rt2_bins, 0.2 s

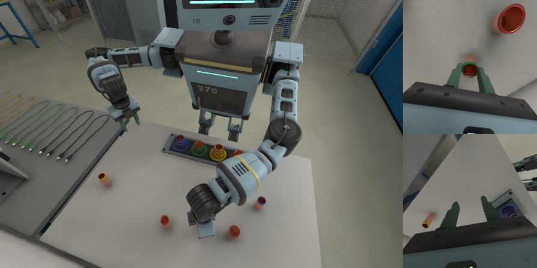R 366 -328 146, -1 1 -100, -87 49 1, 51. L 638 92 55, 1 -1 -100, 87 49 1, 35. Base. Camera 801 143 727, -62 -20 -75, -31 95 0

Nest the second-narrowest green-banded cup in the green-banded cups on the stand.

0 128 128 128 128 128 128 137 121 126 136 128 128 128 197 128 128 128
